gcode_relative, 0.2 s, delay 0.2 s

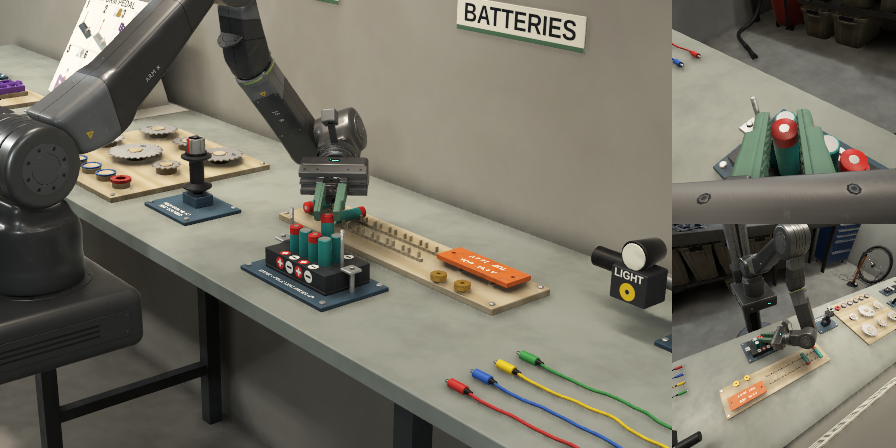R 496 -136 114, -66 -67 -32, -71 71 -3, 20. Camera -532 -1463 693, 58 74 -34, 79 -62 1

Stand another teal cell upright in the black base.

G91 G1 X0.0 Y-0.1 Z0.0 A0.0 B0.0 C0.0 S8.8
